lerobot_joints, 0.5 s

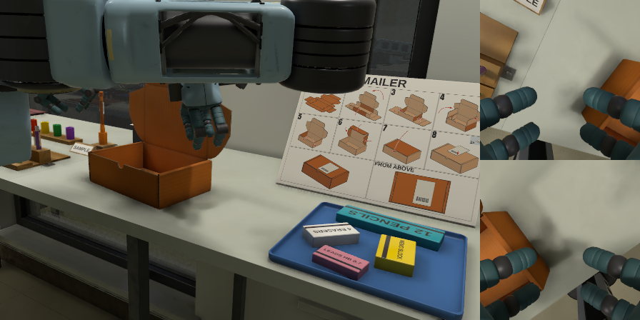R joints 92 59 -84 130 -93 92 18, 398 -181 995, 17 -1 -99, -60 -79 -10, 36, tips 19 -26 110, 19 26 110, -19 26 110, -19 -26 110. L joints 109 73 -103 126 -86 80 -6, 420 244 994, 16 -11 -98, 51 -84 18, 36, tips 19 26 111, 19 -26 111, -19 -26 110, -19 26 110. Torso joints 684. Base. Camera -158 -618 1174, 81 52 -27, 55 -83 5
{"right_j1.pos": 92.3, "right_j2.pos": 59.2, "right_j3.pos": -84.1, "right_j4.pos": 130.1, "right_j5.pos": -93.4, "right_j6.pos": 92.4, "right_j7.pos": 18.4, "right_grip.pos": 32, "right_thumb_x.pos": 18.7, "right_thumb_y.pos": -25.9, "right_thumb_z.pos": 110.3, "right_index_x.pos": 18.6, "right_index_y.pos": 26.1, "right_index_z.pos": 110.4, "right_middle_x.pos": -18.6, "right_middle_y.pos": 26.1, "right_middle_z.pos": 110.4, "right_ring_x.pos": -18.6, "right_ring_y.pos": -26.1, "right_ring_z.pos": 110.4, "left_j1.pos": 109.4, "left_j2.pos": 72.9, "left_j3.pos": -103.3, "left_j4.pos": 125.6, "left_j5.pos": -86.0, "left_j6.pos": 80.2, "left_j7.pos": -5.9, "left_grip.pos": 32, "left_thumb_x.pos": 18.7, "left_thumb_y.pos": 25.9, "left_thumb_z.pos": 110.5, "left_index_x.pos": 18.6, "left_index_y.pos": -26.2, "left_index_z.pos": 110.6, "left_middle_x.pos": -18.6, "left_middle_y.pos": -26.0, "left_middle_z.pos": 110.4, "left_ring_x.pos": -18.6, "left_ring_y.pos": 26.0, "left_ring_z.pos": 110.3, "t1.pos": 684.3, "forward.pos": 0.0, "left.pos": 0.0, "turn_left.pos": 0.0}

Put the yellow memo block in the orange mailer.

{"right_j1.pos": 92.2, "right_j2.pos": 59.2, "right_j3.pos": -84.1, "right_j4.pos": 130.1, "right_j5.pos": -93.4, "right_j6.pos": 92.4, "right_j7.pos": 18.3, "right_grip.pos": 32, "right_thumb_x.pos": 18.7, "right_thumb_y.pos": -26.0, "right_thumb_z.pos": 110.3, "right_index_x.pos": 18.6, "right_index_y.pos": 26.4, "right_index_z.pos": 110.5, "right_middle_x.pos": -18.6, "right_middle_y.pos": 26.5, "right_middle_z.pos": 110.7, "right_ring_x.pos": -18.6, "right_ring_y.pos": -26.6, "right_ring_z.pos": 110.3, "left_j1.pos": 109.3, "left_j2.pos": 73.0, "left_j3.pos": -103.4, "left_j4.pos": 125.6, "left_j5.pos": -86.1, "left_j6.pos": 80.1, "left_j7.pos": -5.9, "left_grip.pos": 72, "left_thumb_x.pos": 18.6, "left_thumb_y.pos": 54.2, "left_thumb_z.pos": 130.0, "left_index_x.pos": 18.6, "left_index_y.pos": -52.7, "left_index_z.pos": 130.8, "left_middle_x.pos": -18.6, "left_middle_y.pos": -52.4, "left_middle_z.pos": 130.6, "left_ring_x.pos": -18.6, "left_ring_y.pos": 52.5, "left_ring_z.pos": 130.5, "t1.pos": 684.3, "forward.pos": -0.1, "left.pos": 0.0, "turn_left.pos": 0.0}
